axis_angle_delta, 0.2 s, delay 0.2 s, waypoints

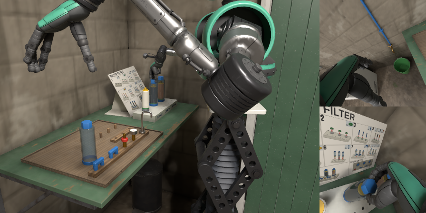R 335 -669 217, 1 -1 -100, 41 -91 1, 33, tips 10 22 124, 25 71 125, 5 69 125, -10 43 56, -22 42 50. L 418 425 462, 0 0 -100, -100 0 0, 96, tips 15 12 123, 21 -106 124, 4 -106 125, -13 -107 122, -28 -104 102. Base. Camera 174 944 542, 7 -95 -30, -100 -8 1

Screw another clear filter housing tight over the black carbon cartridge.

right position: 0.0 0.0 2.2; rotation: 0.39 0.23 -0.89 0.1; gripper: 4.3; thumb: 0.3 -0.4 0.0; index: -0.1 0.4 0.0; middle: 0.0 0.5 0.0; ring: 0.0 -0.2 0.5; little: 0.0 -0.2 0.5
left position: 0.0 0.1 -0.1
base: 0.0 0.0 0.0
